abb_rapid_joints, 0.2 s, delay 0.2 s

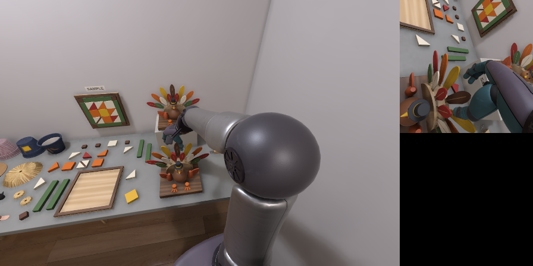R joints -9 8 -9 107 34 34 -62, 525 70 195, 9 -8 -99, 80 60 2, 63, tips 15 8 125, 23 88 126, 7 84 126, -10 40 66, -21 39 59. Torso joints 545. Base. Head -20 40. Camera 22 125 681, 72 -26 -64, -34 -94 0
MoveAbsJ [-9.1,7.8,-8.9,107.2,33.8,34.4,-61.8], vmax, fine, tool0;
g_MoveTo 62.6;
Set_thumb [14.7,8.4,125.1];
Set_index [23.2,88.3,126.1];
Set_middle [6.6,83.8,126.2];
Set_ring [-9.7,40.0,65.9];
Set_little [-21.1,38.8,59.4];
Set_torso [545.2];
Set_base [0.0,0.0,0.0];
Set_head [-19.6,39.9];

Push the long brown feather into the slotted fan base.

MoveAbsJ [-4.1,1.1,-13.7,109.9,33.2,41.1,-61.9], vmax, fine, tool0;
g_MoveTo 96.0;
Set_thumb [15.0,-12.7,123.1];
Set_index [23.5,105.1,125.0];
Set_middle [6.6,106.8,125.2];
Set_ring [-9.8,39.8,66.2];
Set_little [-20.9,38.9,59.5];
Set_base [0.0,-0.1,0.0];
Set_head [-19.4,40.0];
